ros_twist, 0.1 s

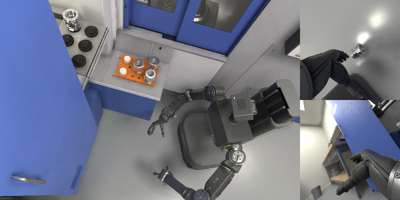R 490 -8 528, 21 97 -7, 88 -16 46, 81, tips 12 -10 103, 18 88 105, 3 89 105, -11 90 102, -24 88 86. L 393 220 219, -38 -56 -73, 18 -82 54, 81, tips 13 15 101, 18 -94 101, 3 -94 103, -10 -95 100, -24 -93 82. Base. Camera 743 305 1872, -16 -38 -91, -98 15 11

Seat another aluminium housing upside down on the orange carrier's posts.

right_twist: {linear: {x: 0.000, y: 0.000, z: 0.000}, angular: {x: 0.00, y: 0.00, z: 0.00}}
right_gripper: {position: 0.081}
right_thumb: {thumb_x: 0.000, thumb_y: 0.000, thumb_z: 0.000}
right_index: {index_x: 0.000, index_y: 0.000, index_z: 0.000}
right_middle: {middle_x: 0.000, middle_y: 0.000, middle_z: 0.000}
right_ring: {ring_x: 0.000, ring_y: 0.000, ring_z: 0.000}
right_little: {little_x: 0.000, little_y: 0.000, little_z: 0.000}
left_twist: {linear: {x: 0.020, y: 0.102, z: -0.199}, angular: {x: 0.56, y: 0.01, z: -0.77}}
left_gripper: {position: 0.081}
left_thumb: {thumb_x: 0.000, thumb_y: 0.000, thumb_z: 0.000}
left_index: {index_x: 0.000, index_y: 0.000, index_z: 0.000}
left_middle: {middle_x: 0.000, middle_y: 0.000, middle_z: 0.000}
left_ring: {ring_x: 0.000, ring_y: 0.000, ring_z: 0.000}
left_little: {little_x: 0.000, little_y: 0.000, little_z: 0.000}
cmd_vel: {linear: {x: 0.000, y: 0.000}, angular: {z: 0.00}}
